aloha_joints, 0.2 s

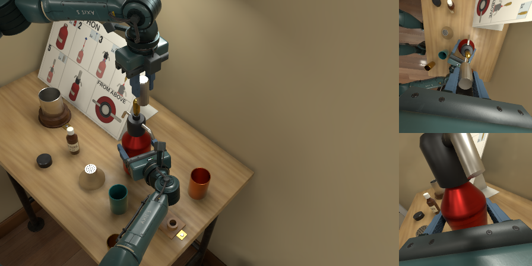R joints 49 -8 -49 41 -70 52 -89, 536 200 948, 1 97 -22, 100 -1 0, 83. L joints 110 28 -92 71 -77 102 149, 540 168 1195, 2 1 -100, 97 25 2, 29. Torso joints 462. Base. Camera 274 -410 1792, 41 51 -76, 86 -50 13
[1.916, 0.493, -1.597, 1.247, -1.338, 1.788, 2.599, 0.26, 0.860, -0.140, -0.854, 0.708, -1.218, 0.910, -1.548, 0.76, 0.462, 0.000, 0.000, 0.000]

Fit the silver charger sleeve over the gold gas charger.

[1.913, 0.528, -1.598, 1.276, -1.342, 1.786, 2.591, 0.18, 0.861, -0.140, -0.855, 0.708, -1.219, 0.910, -1.546, 0.65, 0.462, 0.000, 0.000, 0.000]
